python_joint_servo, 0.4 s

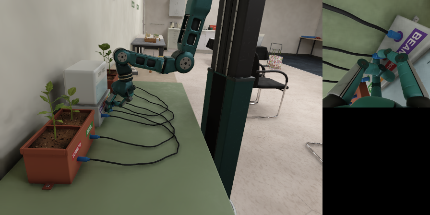R joints 5 4 98 4 -113 21, 445 -46 44, 44 -20 -88, 80 -36 48, 21, tips 0 30 106, 11 6 152, -13 7 154. Torso joints 812. Base. Camera 569 896 434, -33 -87 -37, -94 34 5
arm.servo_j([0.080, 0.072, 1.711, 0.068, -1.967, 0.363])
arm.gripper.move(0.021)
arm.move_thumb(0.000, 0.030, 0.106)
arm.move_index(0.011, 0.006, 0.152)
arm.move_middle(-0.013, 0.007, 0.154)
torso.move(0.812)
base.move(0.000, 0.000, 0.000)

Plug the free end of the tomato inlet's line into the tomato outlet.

arm.servo_j([0.091, 0.114, 1.655, 0.064, -1.947, 0.350])
arm.gripper.move(0.006)
arm.move_thumb(0.000, 0.028, 0.103)
arm.move_index(0.011, 0.006, 0.153)
arm.move_middle(-0.010, 0.005, 0.152)
